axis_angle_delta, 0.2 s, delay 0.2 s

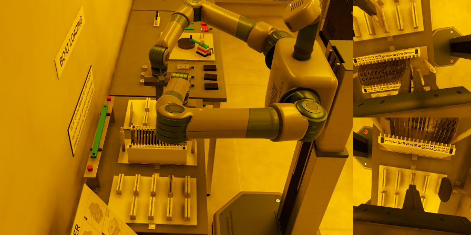R 565 -201 100, 0 0 -100, 100 0 0, 0. L 477 -2 105, 0 0 -100, -100 0 0, 7. Base. Camera 476 1219 1191, 1 -77 -63, -100 -2 2

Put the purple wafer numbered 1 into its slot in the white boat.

right position: 0.0 0.0 0.7; rotation: 0.82 0.57 0.04 0.1
left position: 0.1 0.0 -0.1; rotation: -0.49 -0.82 0.30 0.1; gripper: 0.7
base: 0.0 0.0 0.0
